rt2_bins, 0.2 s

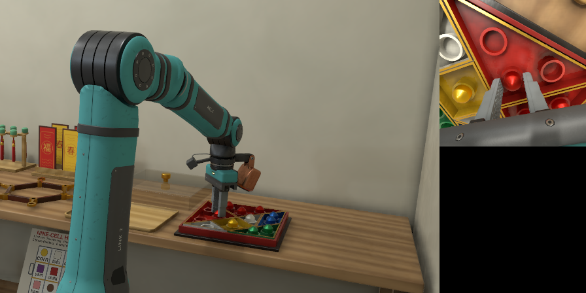R 619 101 41, 0 0 -100, 53 85 0, 31. Camera -536 -620 468, 83 53 -18, 54 -84 7

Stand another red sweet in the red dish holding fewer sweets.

0 128 128 138 128 128 128 182
